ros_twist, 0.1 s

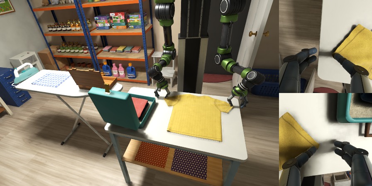R 334 -239 22, -1 -8 -100, -13 -99 8, 46, tips 0 -33 146, 12 30 146, -12 31 147. L 406 294 22, 1 7 -100, -12 -99 -7, 46, tips 0 32 146, 12 -30 147, -12 -31 147. Base. Camera 1398 -106 846, -78 -23 -58, -20 97 -12

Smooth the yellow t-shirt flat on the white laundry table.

right_twist: {linear: {x: 0.004, y: 0.000, z: 0.062}, angular: {x: 0.00, y: 0.00, z: 0.00}}
right_gripper: {position: 0.044}
right_thumb: {thumb_x: 0.000, thumb_y: -0.013, thumb_z: 0.004}
right_index: {index_x: 0.000, index_y: 0.008, index_z: 0.010}
right_middle: {middle_x: 0.000, middle_y: 0.010, middle_z: 0.004}
left_twist: {linear: {x: -0.001, y: -0.002, z: 0.028}, angular: {x: -0.19, y: 0.03, z: 0.22}}
left_gripper: {position: 0.043}
left_thumb: {thumb_x: 0.000, thumb_y: 0.009, thumb_z: 0.005}
left_index: {index_x: 0.000, index_y: -0.010, index_z: 0.005}
left_middle: {middle_x: 0.000, middle_y: -0.010, middle_z: 0.005}
cmd_vel: {linear: {x: 0.000, y: 0.000}, angular: {z: 0.00}}
